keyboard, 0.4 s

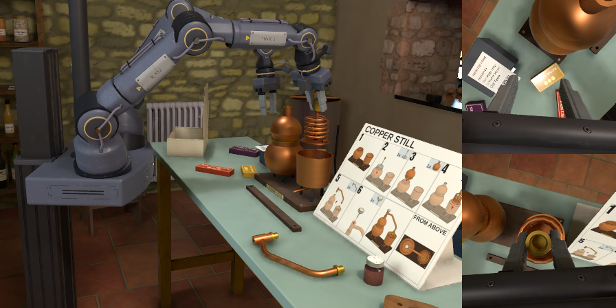R 269 235 1396, 32 90 29, 67 0 -75, 28. L 146 304 1668, 12 99 -9, -59 0 -81, 54. Base. Camera 546, 1 27 96, 100 -3 0

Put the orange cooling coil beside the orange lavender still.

R> d2 f16 w1 x28 L> a6 f12 w10
